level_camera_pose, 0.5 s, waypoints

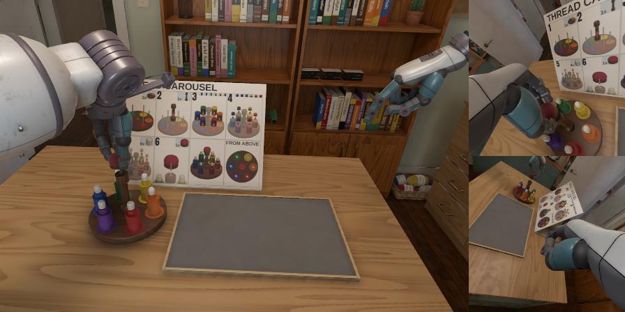R 400 280 665, 0 100 0, -95 0 30, 0, tips 44 96 117, 40 136 150, 8 50 80. L -247 352 592, 0 100 0, 64 0 -77, 33, tips 21 -31 153, 34 -84 154, 9 -85 154. Camera 530, 1 50 86, 100 -3 0
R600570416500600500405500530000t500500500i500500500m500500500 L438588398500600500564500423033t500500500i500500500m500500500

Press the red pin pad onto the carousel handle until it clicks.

Rm500499500 L439590398500600501564501423018t501483496i499509498m500508497
